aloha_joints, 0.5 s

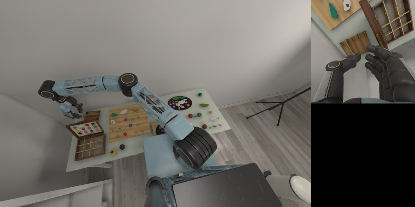R joints -26 89 92 64 -88 91 -58, 519 725 239, -4 1 -100, -85 53 5, 12, tips 0 -18 176, 30 17 178, 0 17 178, -30 18 179. Torso joints 711. Base. Head -12 57. Camera 9 190 989, 53 -11 -84, -20 -98 0
[-0.460, 1.561, 1.610, 1.112, -1.535, 1.596, -1.014, 0.08, 0.000, -0.018, 0.176, 0.030, 0.017, 0.178, 0.000, 0.017, 0.178, -0.030, 0.018, 0.179, 0.711, 0.000, 0.000, 0.000, -0.205, 0.999]

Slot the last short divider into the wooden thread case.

[-0.539, 1.655, 1.558, 0.819, -1.573, 1.505, -1.592, 0.08, 0.000, -0.019, 0.176, 0.030, 0.018, 0.178, 0.000, 0.017, 0.179, -0.030, 0.018, 0.178, 0.710, 0.000, 0.000, 0.000, -0.204, 0.998]
